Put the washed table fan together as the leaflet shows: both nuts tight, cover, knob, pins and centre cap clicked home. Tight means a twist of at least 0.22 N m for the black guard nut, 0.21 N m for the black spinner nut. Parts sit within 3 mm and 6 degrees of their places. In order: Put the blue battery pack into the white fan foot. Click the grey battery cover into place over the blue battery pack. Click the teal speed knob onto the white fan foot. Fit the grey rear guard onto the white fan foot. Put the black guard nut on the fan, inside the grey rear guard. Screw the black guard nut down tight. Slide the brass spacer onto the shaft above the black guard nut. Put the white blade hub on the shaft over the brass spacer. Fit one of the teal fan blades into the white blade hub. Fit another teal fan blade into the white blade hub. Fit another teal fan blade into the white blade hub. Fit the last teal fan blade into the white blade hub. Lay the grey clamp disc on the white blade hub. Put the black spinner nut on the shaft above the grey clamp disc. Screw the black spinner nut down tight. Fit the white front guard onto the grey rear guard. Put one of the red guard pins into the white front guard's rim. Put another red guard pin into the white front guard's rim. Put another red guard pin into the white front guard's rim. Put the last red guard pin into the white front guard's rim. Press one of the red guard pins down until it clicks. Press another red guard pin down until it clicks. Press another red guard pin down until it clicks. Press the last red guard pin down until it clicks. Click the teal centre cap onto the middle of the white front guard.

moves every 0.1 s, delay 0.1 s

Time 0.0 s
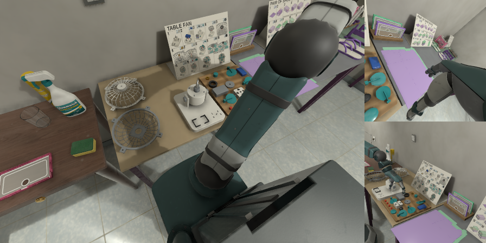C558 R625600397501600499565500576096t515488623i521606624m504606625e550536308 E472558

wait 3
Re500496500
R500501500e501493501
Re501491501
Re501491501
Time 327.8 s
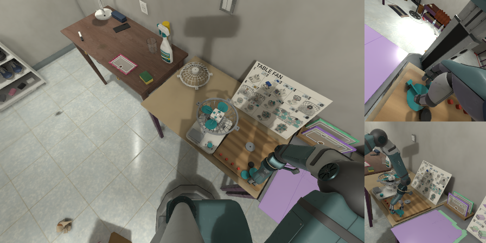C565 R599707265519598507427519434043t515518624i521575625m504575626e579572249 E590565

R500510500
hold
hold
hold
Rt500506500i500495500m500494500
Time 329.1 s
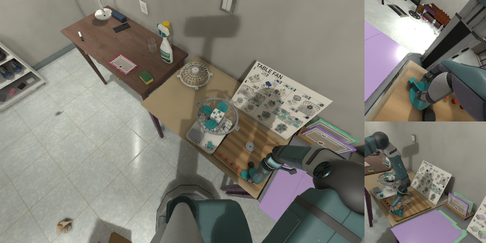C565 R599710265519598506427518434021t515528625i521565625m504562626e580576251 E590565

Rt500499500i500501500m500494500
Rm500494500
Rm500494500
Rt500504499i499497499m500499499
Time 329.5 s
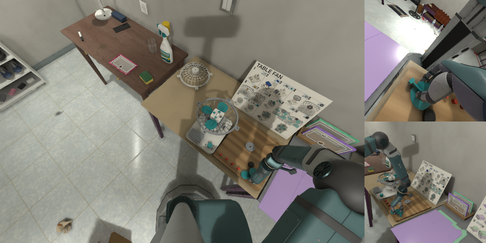C565 R599710265519598506427518434018t515527625i522565625m504555626e580576251 E590565

Rt501509498i499493499m500499498
Rt501514497i499490498m501498498
Rt501512497i500492498m501497498
Rt501511497i500493498m500496499
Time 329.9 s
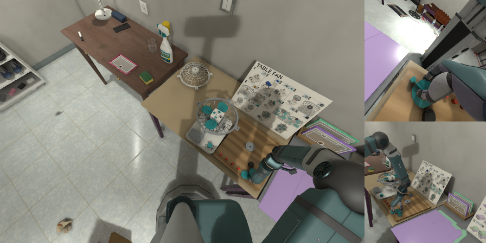C565 R599710265519598506427519434009t516532624i521560625m504553624e580576251 E590565

R500499499500500500500i500494498
R500498499
R500496500m500497499
R500494500t500509498i500495499
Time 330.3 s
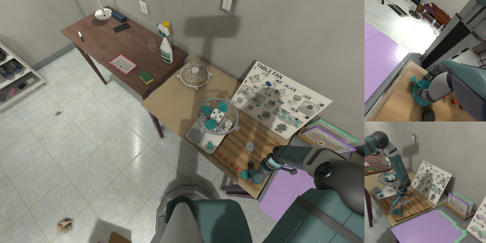C565 R599710265519598506427519434005t516534623i521558624m504551624e580575250 E590565

R500492500m501496498
R500490500
R500486500t501510497m501495498
R500484500
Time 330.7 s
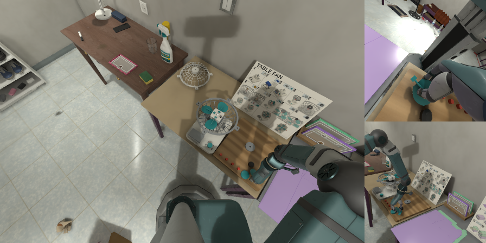C565 R599706265519598506427519434005t515534624i521557624m505552625e579573250 E590565

R500485500
R500490500
R500495500
hold
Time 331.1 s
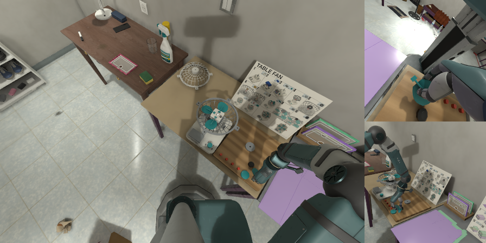C565 R599700265519598506427519434005t516534624i521557624m505551625e578568248 E590565

hold
R499498504499503498500
R498494509498507495500
R496489518497514491500
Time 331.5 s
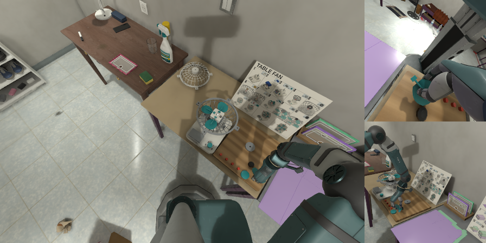C565 R598700266522598505425520436005t516534624i521557624m505551625e577568248 E590565

R495485525496520488500
R493482530496524486500
R492481533496527485500
R491481533497529485500
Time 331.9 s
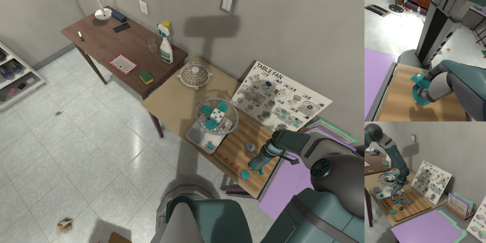C565 R596693277538592490414532460005t516534624i521557624m505551625e571566251 E590565

R490481533498529486500
R490481533498530486500
R490481532499530487500
R489481532500530488500
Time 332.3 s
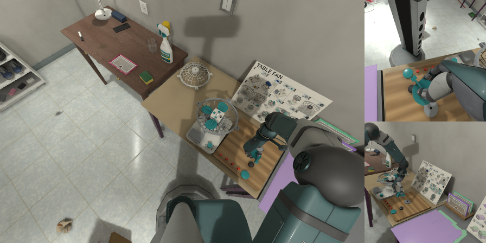C565 R592684291548582467413549497005t516534624i521557624m505551625e565566255 E590565

R488481532501531488500m500494497
R488481531501531489500
R487482530501531490500
R486482530501531491500
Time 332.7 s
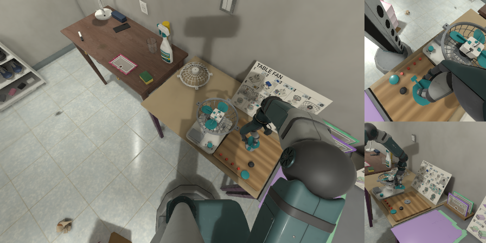C565 R586675304541574447430563533005t516534624i521557624m505551625e560567258 E590565

R485481530502532491500
R484481529503532492500
R484481528503532492500
R483481528503532493500
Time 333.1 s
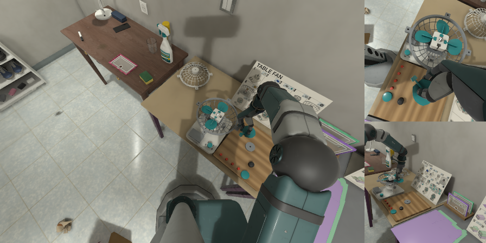C565 R579667316522572434461569561005t516534624i521557624m505551625e556568260 E590565

R482481527503532494500
R480481526503532495500
R479482526504532495500
R478489525504532496500
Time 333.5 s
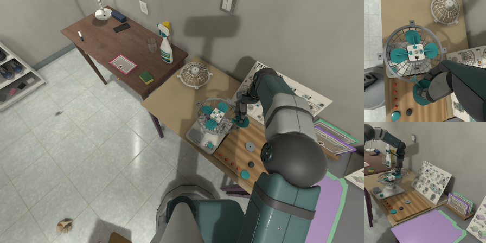C565 R570659328496574432500568574005t516534624i521557624m505551625e552569262 E590565

R478499523504530497500
R485520516503521498500
R492535508502512499500
R497534502
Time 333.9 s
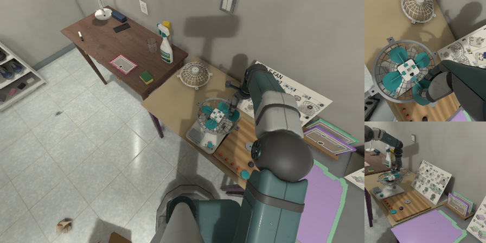C565 R561663336476577441530564571005t516534624i521557624m505551625e549571264 E590565

R499522500
R500510500501500500500
hold
Rm500493496
